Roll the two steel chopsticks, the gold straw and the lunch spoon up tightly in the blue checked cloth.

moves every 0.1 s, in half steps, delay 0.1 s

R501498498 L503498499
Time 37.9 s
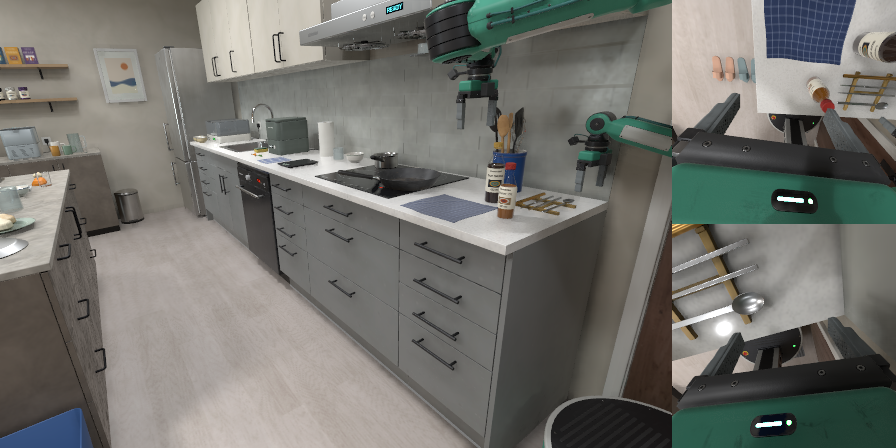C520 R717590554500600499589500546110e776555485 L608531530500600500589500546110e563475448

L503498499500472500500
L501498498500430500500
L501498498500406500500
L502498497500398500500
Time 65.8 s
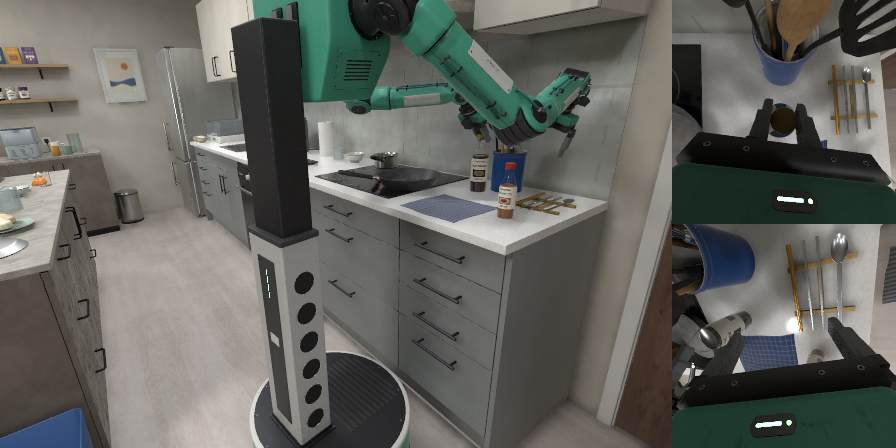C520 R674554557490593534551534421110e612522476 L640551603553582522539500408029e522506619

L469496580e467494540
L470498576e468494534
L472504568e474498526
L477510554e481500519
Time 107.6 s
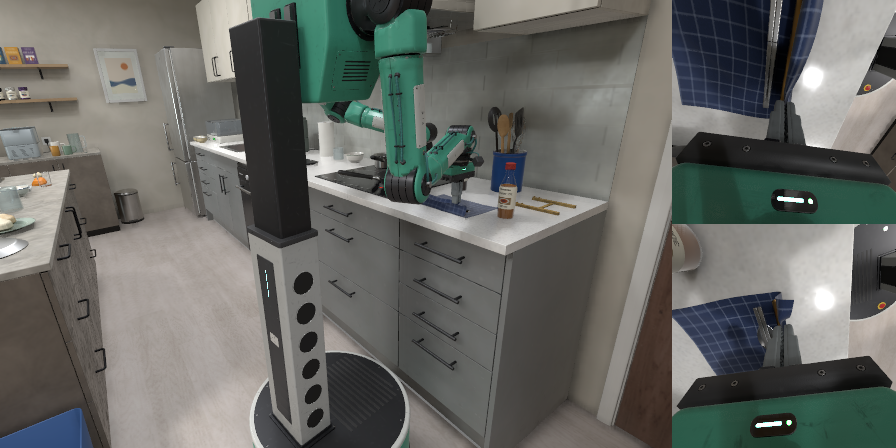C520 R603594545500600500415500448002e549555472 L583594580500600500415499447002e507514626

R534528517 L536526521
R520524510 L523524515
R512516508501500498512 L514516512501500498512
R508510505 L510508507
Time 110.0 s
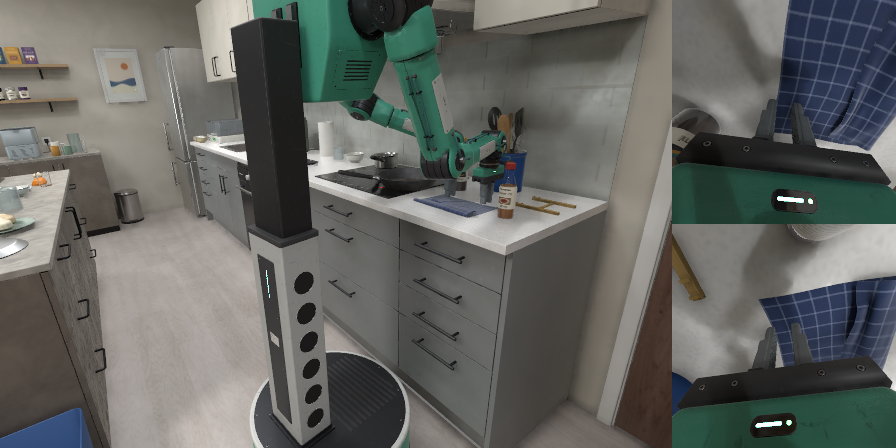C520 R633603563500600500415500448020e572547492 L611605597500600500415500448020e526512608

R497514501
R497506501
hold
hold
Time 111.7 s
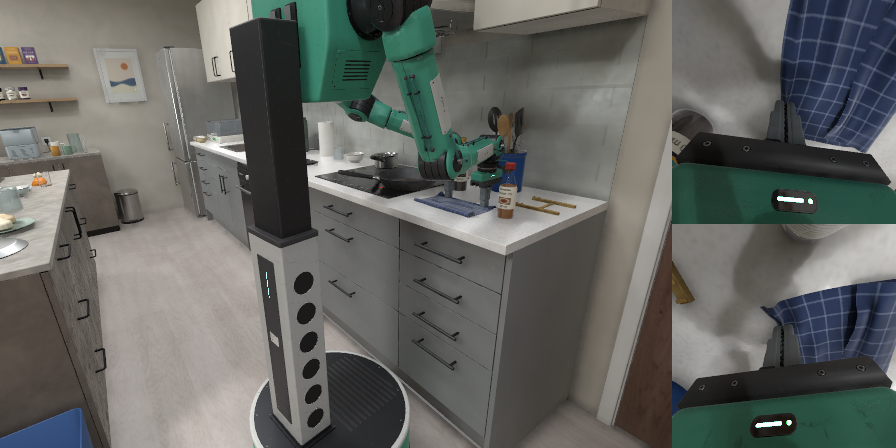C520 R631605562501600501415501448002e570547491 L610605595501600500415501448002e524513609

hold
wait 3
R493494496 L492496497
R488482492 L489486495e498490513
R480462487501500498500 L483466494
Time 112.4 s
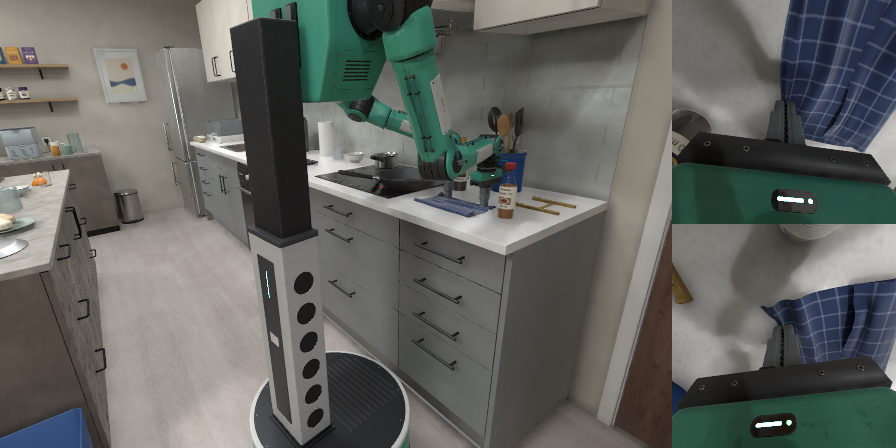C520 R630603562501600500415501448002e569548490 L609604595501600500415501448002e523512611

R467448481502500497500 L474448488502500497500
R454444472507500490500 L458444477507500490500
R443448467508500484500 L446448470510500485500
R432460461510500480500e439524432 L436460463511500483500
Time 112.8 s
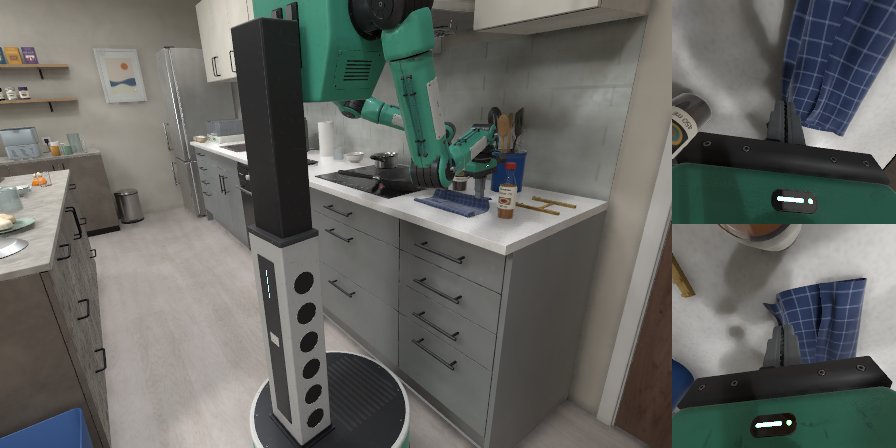C520 R621592556508600505415509448002e560552481 L601593590508600505415509448002e514510623

R427476458511500479500e431520419 L429476459512500482500
R425494454514500478500e421514415 L426494456513500480500
R424508455514500478500e414508413 L426508456514500478500
R429524459511500479500e420500417 L431522460513500480500
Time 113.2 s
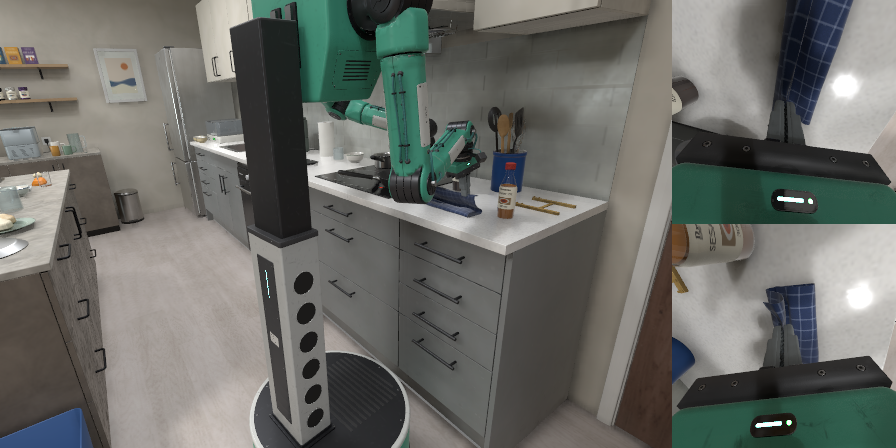C520 R606590547524596515418528450002e542556462 L586590581524596514418528450002e503513630

R437534461509500482500e428492424 L437532464511500483500
R447538468509500487500e441488437 L450540470509500487500
R455540473507500490500e452488449 L460544477508500488500
R467532481504500493500e469490468 L472534484504500493500
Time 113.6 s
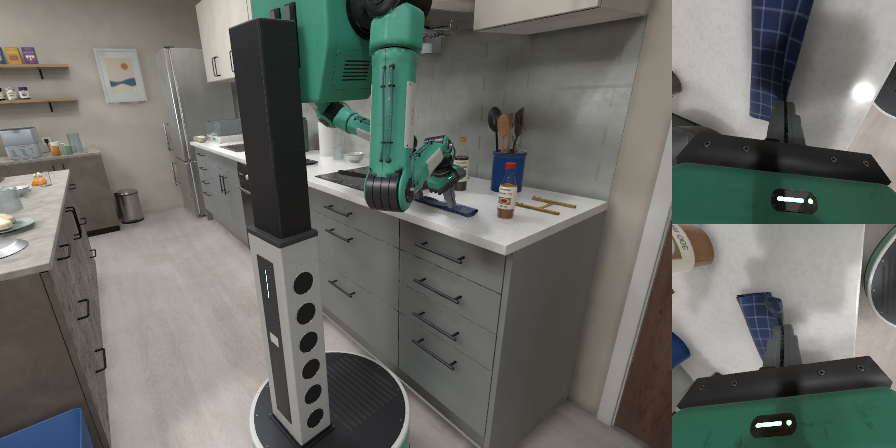C520 R594598540534592521422540452002e529553447 L575598574534592521422540452002e495520628

R478522486503500495512 L480522490502500497512
R487510491 L487512494
R490504493500500500500 L490506493
R490500493497500505500 L490500493497500505500
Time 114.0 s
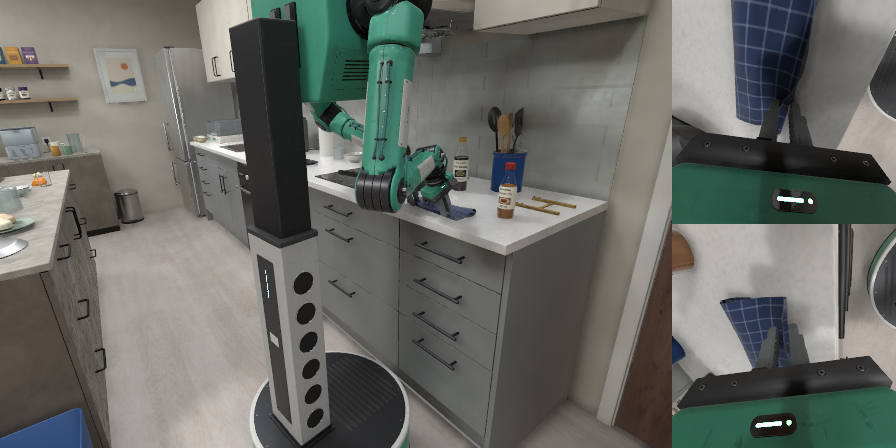C520 R591601537536591522423542453014e525552444 L572602573536591522423542452014e493523627

R487502491492500512500 L487500491493500510500
R483502489487500520500 L483500489490500520500
R480500487484500525506 L478500486485500526506
R480486490485500523500 L482486488485500523500
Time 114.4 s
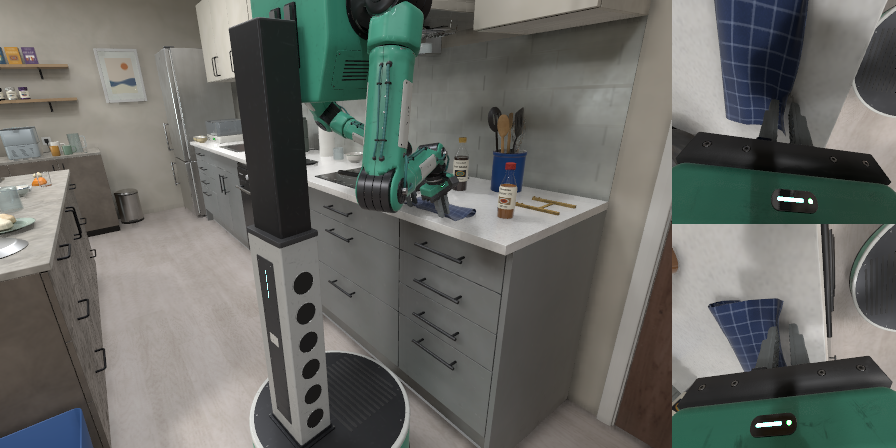C520 R588602535526595516419530450020e526553446 L569602571526595516419530450014e494522627

R487470494491500518500 L488470492488500518500
R495464497493500510500e518506516 L495462497493500510500
R501466498498500503540e518504512 L502466501498500503540
R514478504500500500540e517504514 L511480505500500500540
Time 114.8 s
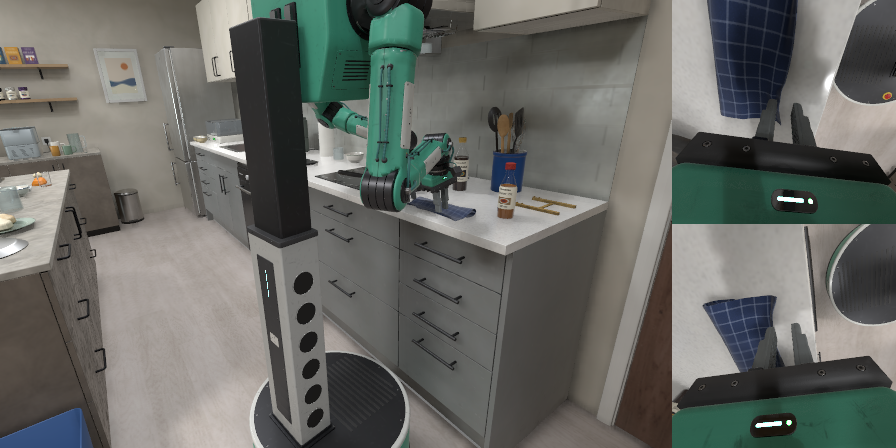C520 R586595535515598509416518448041e529554451 L567596570515598509416517449041e496519630

R527492510500500500525e524504518 L521490511501500498525
R546498518501500498500e536506526 L536496521
R561498523e546506532 L551498528501500498500
R567498525502500497500e551504536 L557498533502500497500
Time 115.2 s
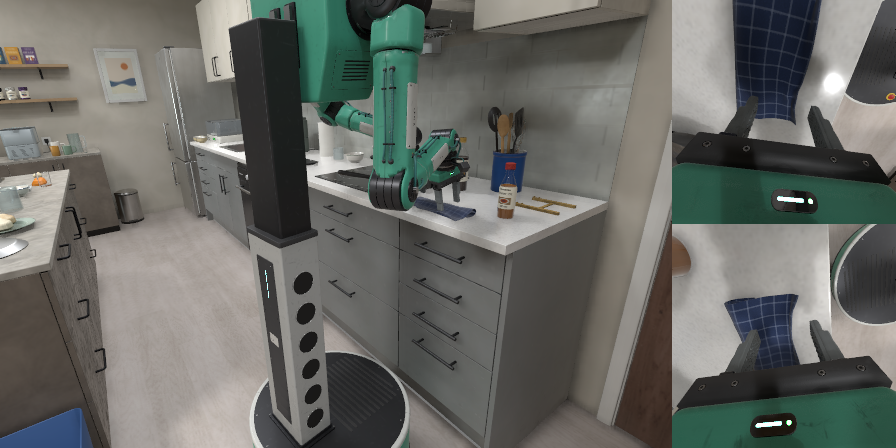C520 R594594538516598510416518448066e534555454 L573595574516598509416518449066e498517630

R567496525e549502534 L556496532502500497500
R548496517502500497500e537500527 L540494523
R531496511e527500517 L525496514501500498500
R513498506 L511496505
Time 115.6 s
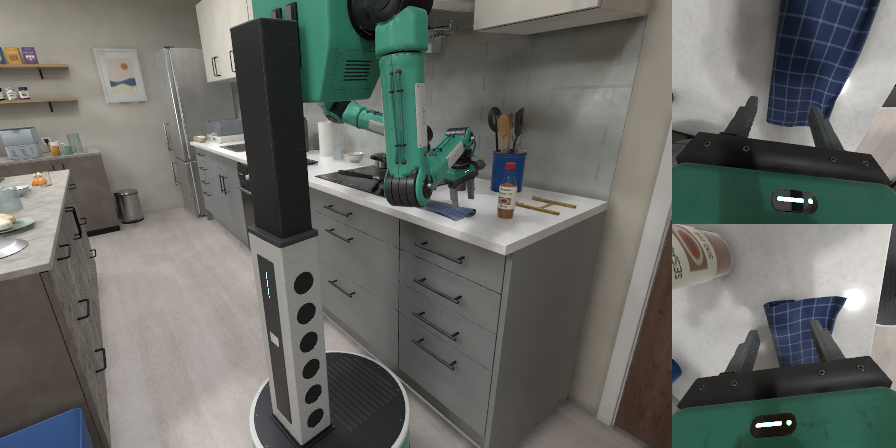C520 R606594543517598511417520449066e543556461 L584595580517598510416520449066e503515628

L502498501
R498498499
R498498499
hold
R498504499496500507500 L498502499497500505500
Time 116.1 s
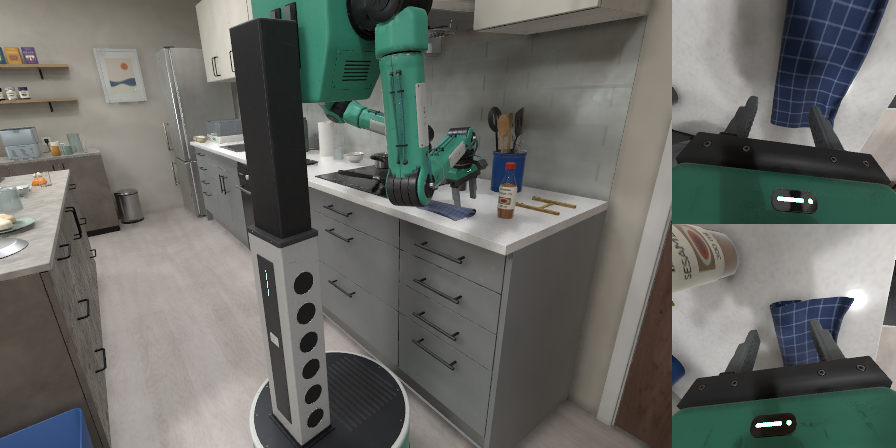C520 R608594543518598511417521449066e545556462 L585594580517598511416520449066e504515628

R498508499491500513500 L498506499492498512500
R500516500488500518500 L498514499488498518500
R500524500486500522500 L497522501485500523500
R498532499489500517500 L497530498489500517500
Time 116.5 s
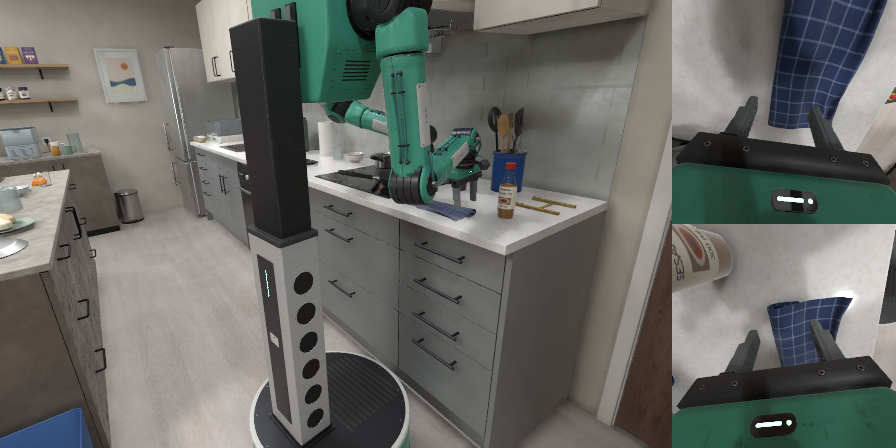C520 R608596543509599505415510448066e548555466 L585596580509599506416511447066e506515627

R498536499493500510500 L498536496495500508500
R497530498 L495530497498500503500
R495520497500500500488 L495520497499500502488
R492510495 L492510497e504500498
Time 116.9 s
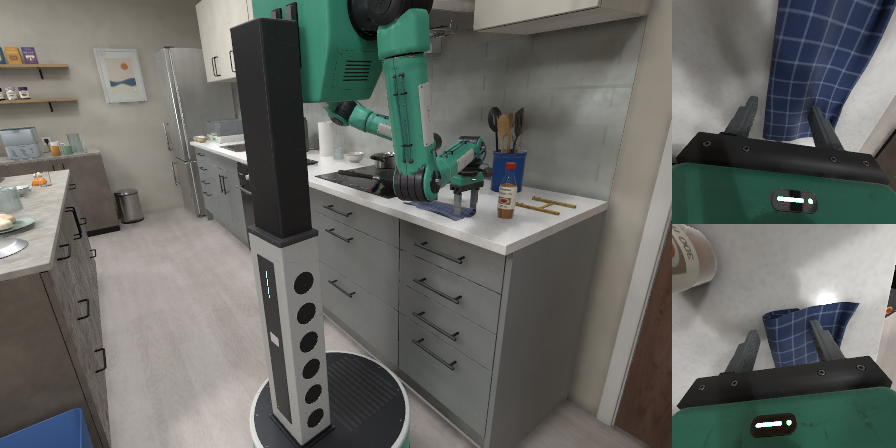C520 R608603543500600499415500447066e550555470 L585604580500600500415500447066e508517623

R489502495500500500477 L489502495501500498481
R489500495 L488504497
R489500495500500500490 L489504495500500500490
R488500492 L486504493
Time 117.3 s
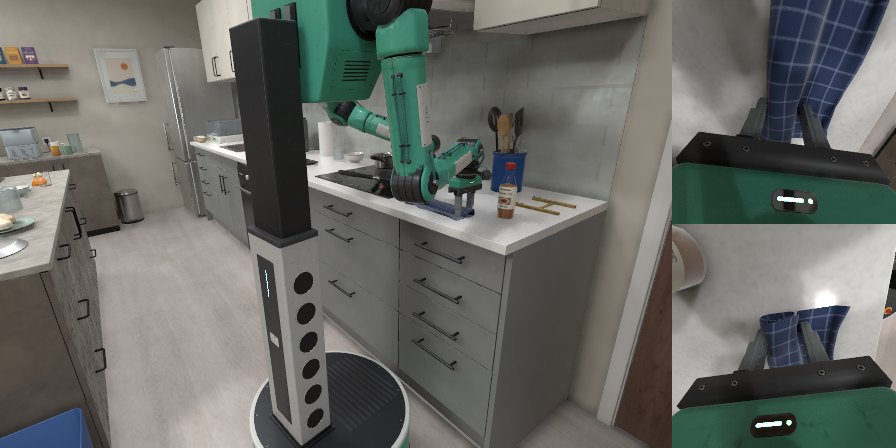C520 R606605542500600499415499447034e548555469 L583605579500600499415500447034e507517623

R490500493 L487504494
R493500496
L494504498
hold
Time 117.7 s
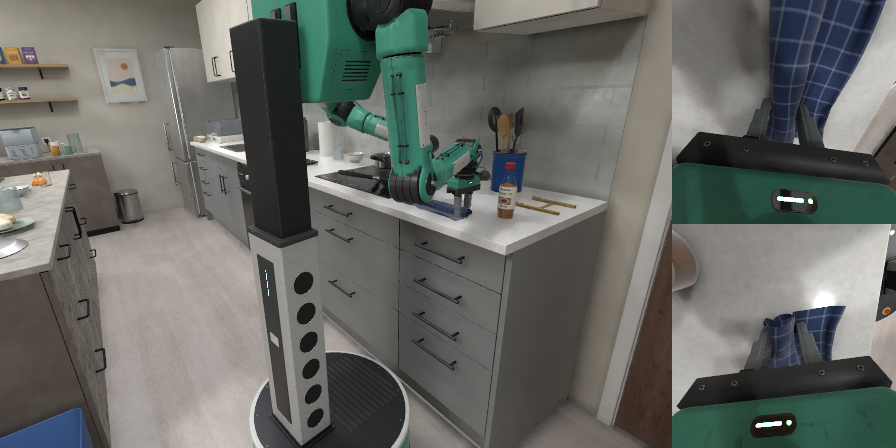C520 R604605541500600499415499447033e547556468 L582605578500600499415499447033e506518623

hold
R497500498501500498497 L494504498503500499497
R495500497
R495500497500500500497 L492504497500500500497
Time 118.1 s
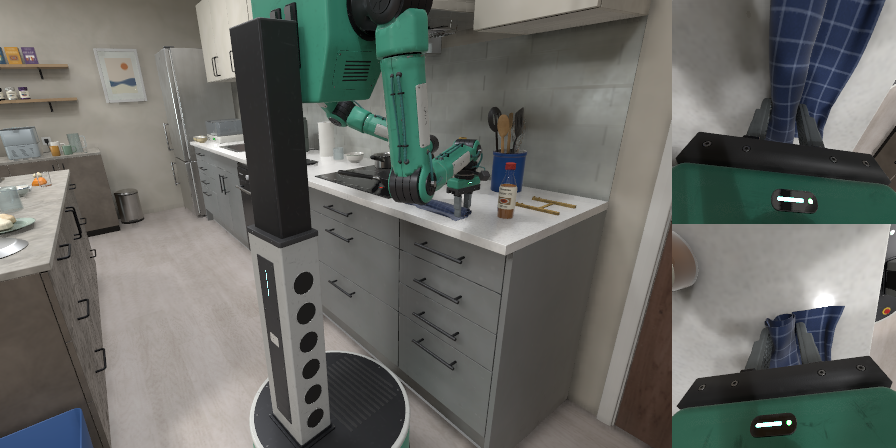C520 R604605541500600500415500447030e547556468 L582605578500600500415500447031e506518623

R495500497 L492504497
R494500498500500500497 L492504497501500498497
R492500497 L492504497
R493500496500500500497 L491504496500500500497
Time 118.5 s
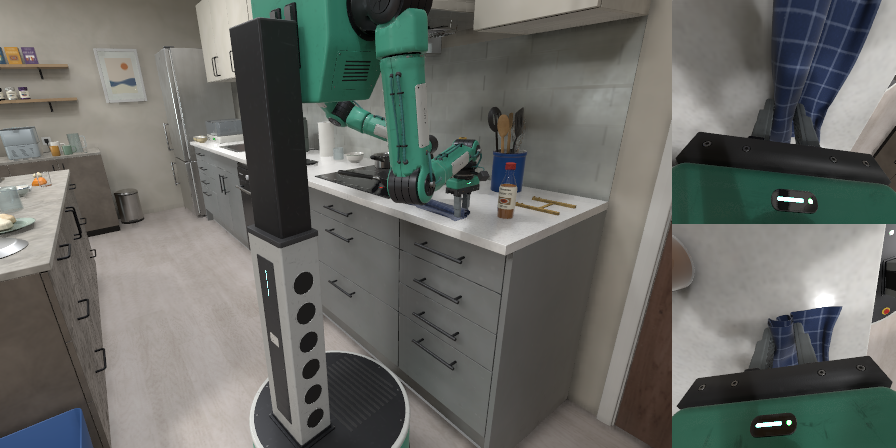C520 R603605541500600500415500447026e546556467 L581605577500600500415500447025e506518624

R495500497e504498493
R497500498500500500497 L494504498502500501497
hold
R498500499501500498497 L497504501501500498497
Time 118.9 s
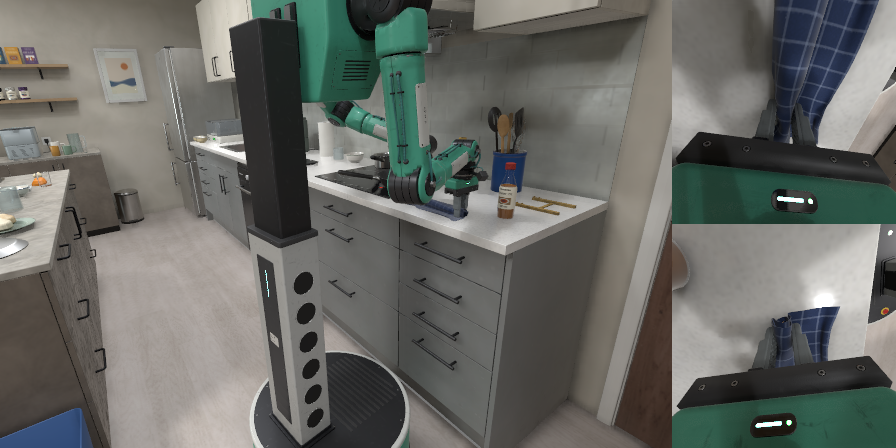C520 R603605540500600499415499447020e547555466 L580605577500600499415499447020e505518624

hold
R498500499500500500497 L497504501500500500497
hold
R500500500500500500497 L497504501502500501497
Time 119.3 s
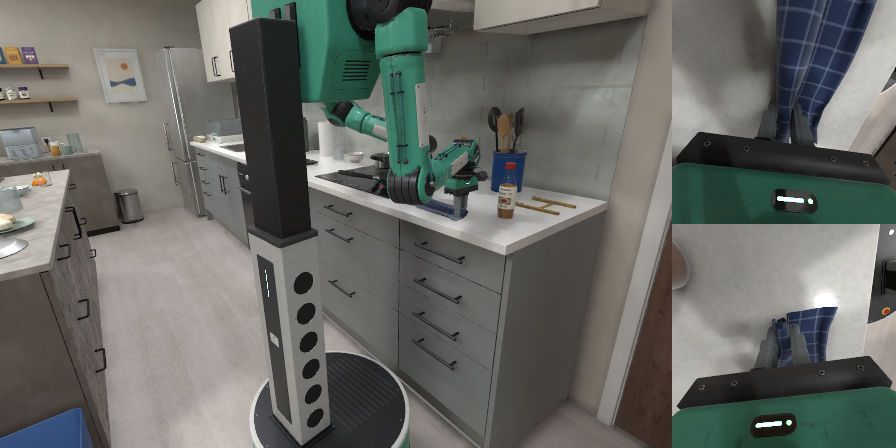C520 R602605540500600500415500448016e546555466 L580605577500600499415500447016e505518624

hold
hold
hold
L497502501
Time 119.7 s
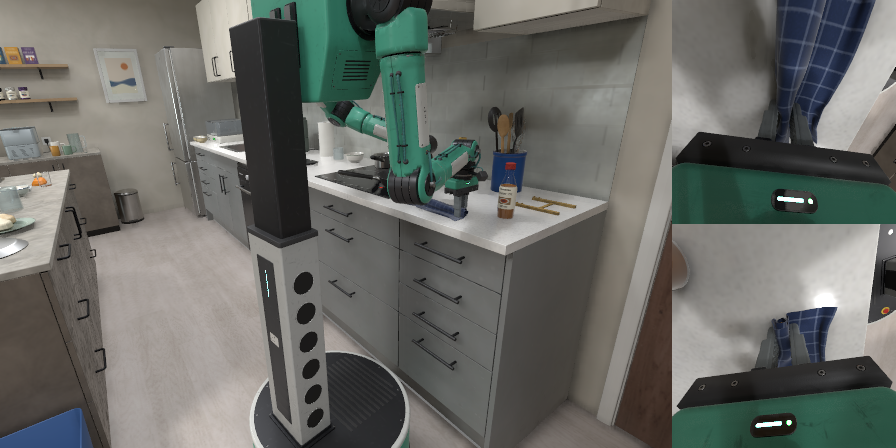C520 R602605540500600500415500448015e546555466 L580605577499600500415499447016e506518624

R498496499 L497500501
R498494499 L497498501
R498494499 L497496501
R498492499 L499492502
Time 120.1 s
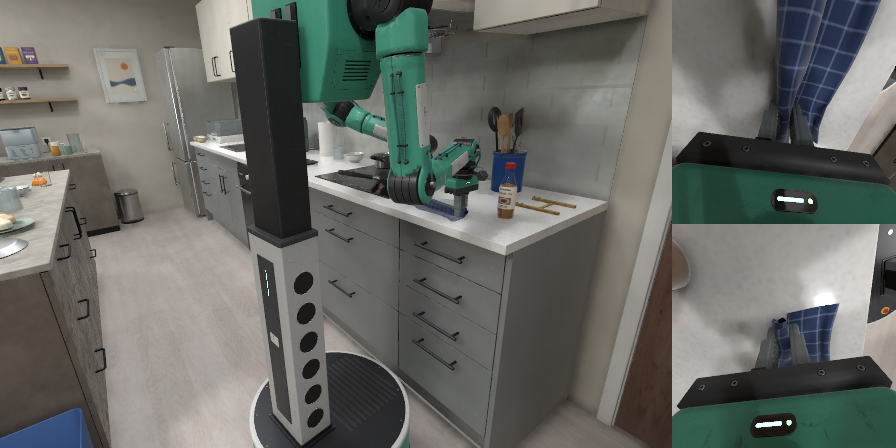C520 R603604540500600500415500448015e546556466 L580604577499600500415499447015e505518624

R500488500 L502488501501500498500
R505480503503500495500 L505480503503500495500
R508472505507500490500 L508472505505500492500
R513462509511500483500 L515464510509500482500
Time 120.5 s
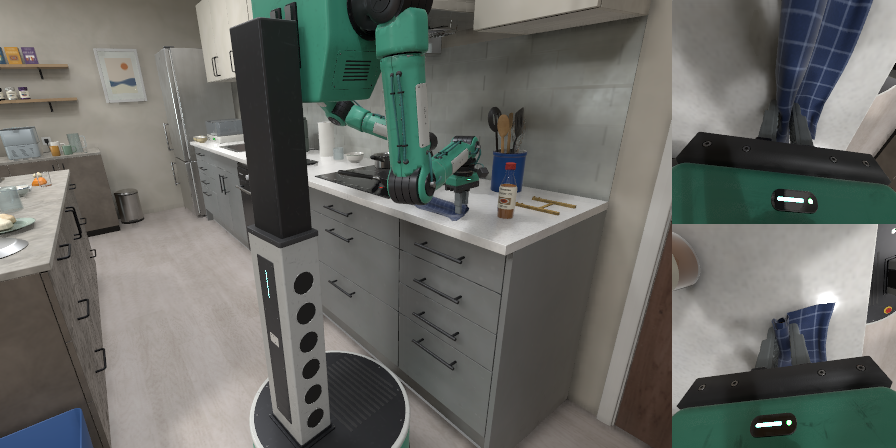C520 R604600541503600502415504448015e546556466 L581601578503600502415503447015e505516625

R521456511513500477500 L521456511514500475500
R525456514516500472500 L523454513517500470497
R520460513517500470500 L520460513519500472500
R501478503514500478500 L503480502514500478500
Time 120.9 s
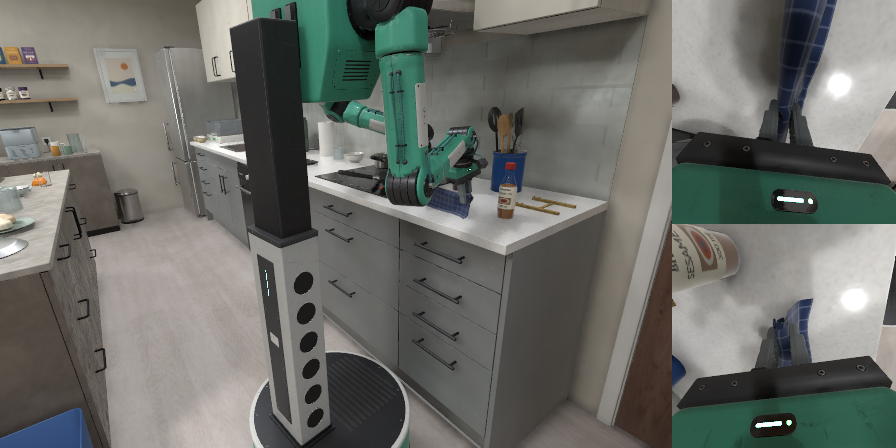C520 R609592544520597512417523449015e545556463 L586592581520597512417524449014e504514629

R482500491510500485500e476498463 L484502492509500487500
R467520481 L467520481
R457530474500500500500 L459528475500500500500
R455532473495500508500 L455534473496500507500
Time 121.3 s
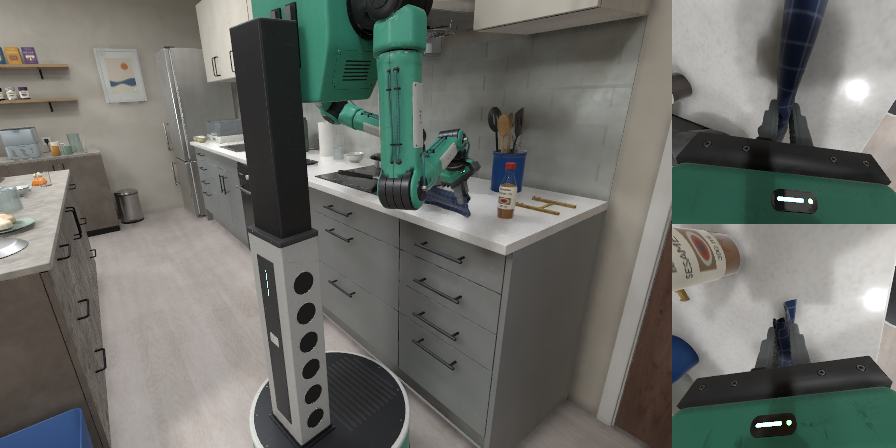C520 R603595540528594517419533451015e537555454 L581595577528594517420533450014e499517629

R462530478491500513500 L460530477492500512500e496508495
R469528482488498518500 L469528482488500518500
R477524485486498525500 L477522485486500525500
R485518490483500530500 L483516489483500530500
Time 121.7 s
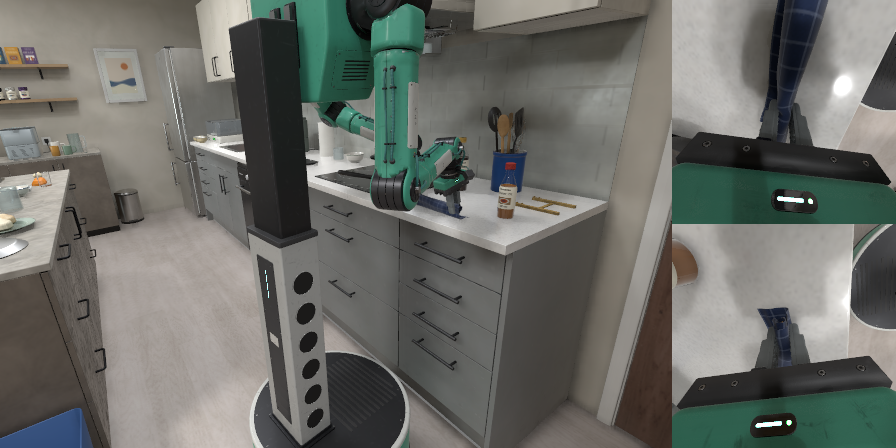C520 R596601536515598509416518448015e536555454 L574601573515598509416518449014e499519628

R492512495479500532500 L492510495479500532500
R500504500479500532500e551502554 L500506500479498532500
R505502503480500535500 L505502503480498535500
R509500504480500535500 L510498507480500535500
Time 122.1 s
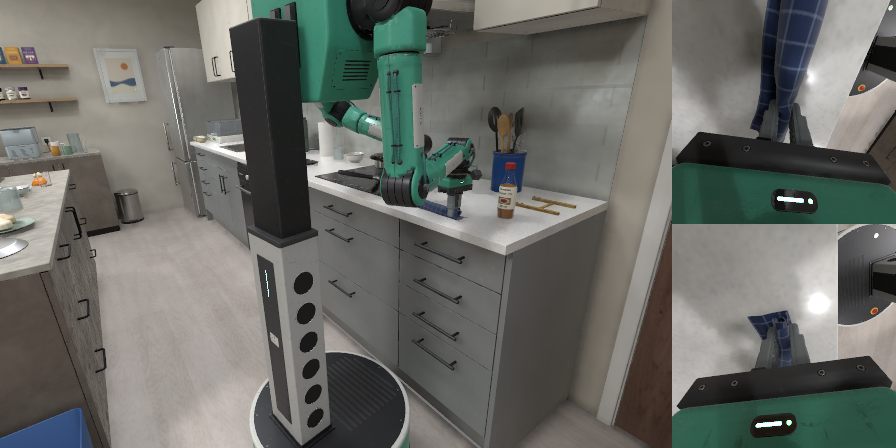C520 R596603536491599494415489448015e545556466 L573603573490599494416489448014e505518624

R511498505479500532500 L513496506480500530500
R509498504484500525500 L508498505485500523500
R505498503490500515521 L505498503490500515522
R505496503496500507500 L505494503495500508500
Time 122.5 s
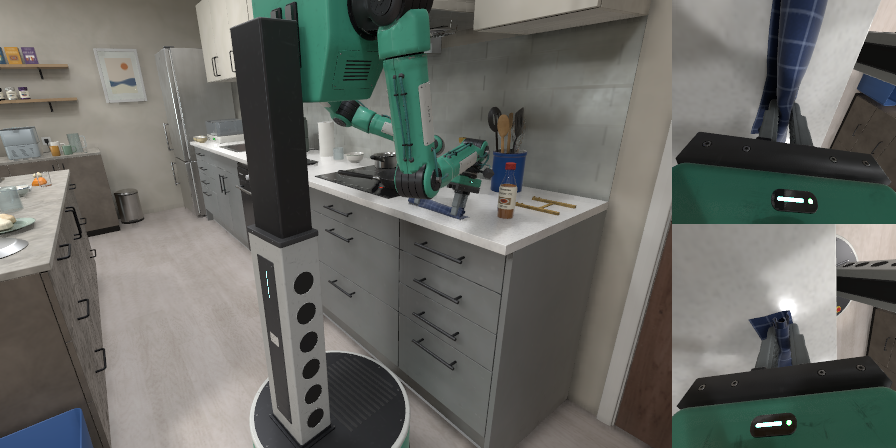C520 R598603537473595483419468451015e552554475 L576603574473595483419468451014e510518620

R507492504499500502535 L507492507499500502538
R512490508e527496503 L512490508
R515486510500500500509e533496497 L512488510503498499509
R513478506503500495500e520496494 L512480508505498496500
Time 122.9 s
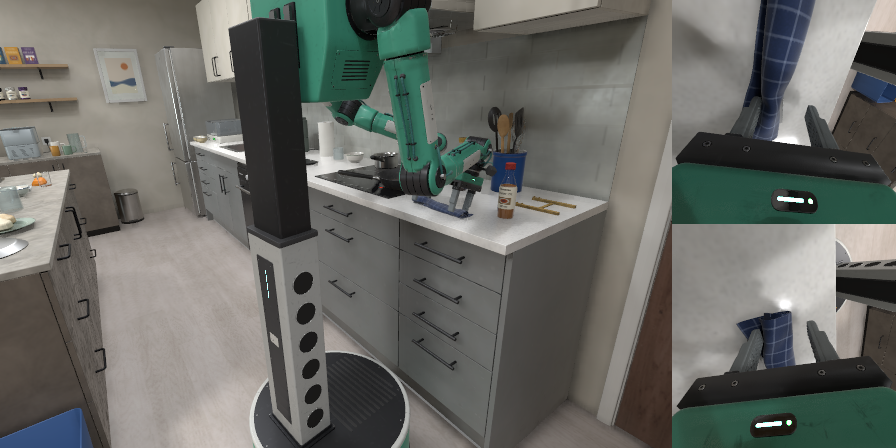C520 R600601539471594482420466451066e556554477 L578601576471594482420466451065e512517619

R503472502507500490500e500500488 L505474503507500490500
R499460502512500482500 L500460500510502480500
R499450502516500475500 L499448502515500474500
R498446499516500472500 L497446501517500473500
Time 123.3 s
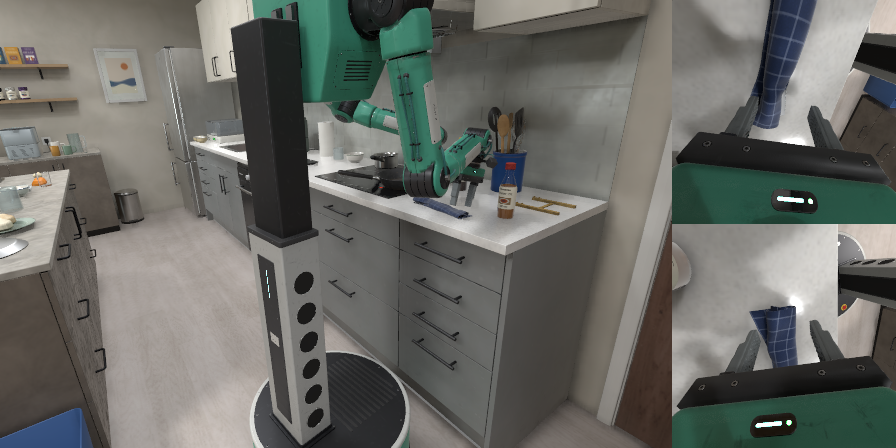C520 R602592540483598490416481449066e556554472 L580592577484598490416481449066e509513625

R497450498515500474500 L495452497516500475500
R495462497513500480500 L495462497513500480500e488480526
R494474498509500487500 L495474497507500486500
R497486498504500493500 L497488498
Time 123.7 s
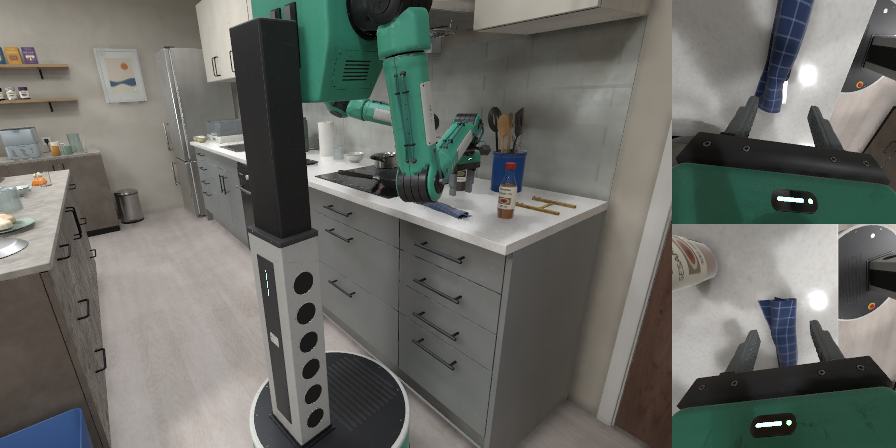C520 R601584539499600499415499448066e551555466 L579584576499600499415499448066e506509631

L498496499501500498500
R498500499 L498498499
hold
hold
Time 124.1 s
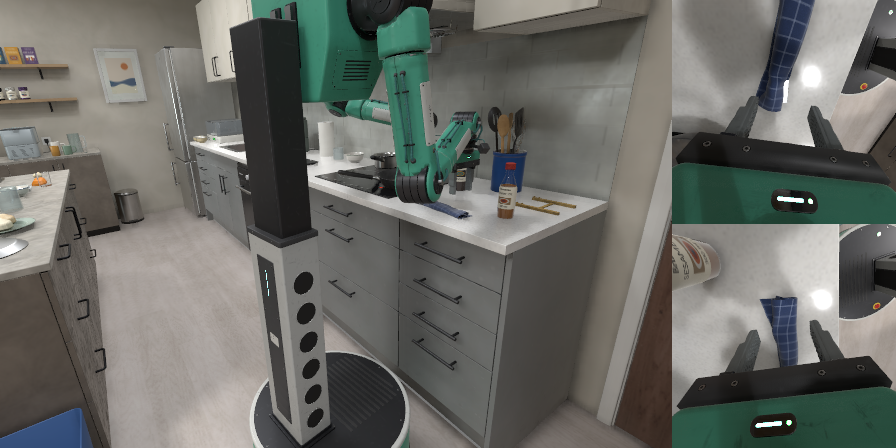C520 R601583539500600500415500448066e551555466 L579584576500600500415500448066e506509631

hold
hold
hold
R497500498
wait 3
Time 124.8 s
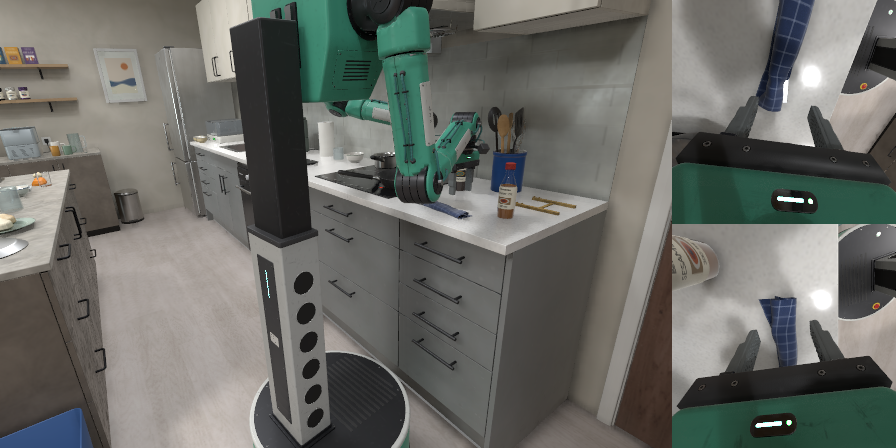C520 R601584539500600500415500448066e551555465 L579584576500600500415500448066e506509631

R490502512507500504460 L497508508492500495460
R477506528518500509460 L498520518482500488460
R461512549530500517460e468504513 L496536528467500481460
R449516564538500522469e459504516 L494546534457500474464
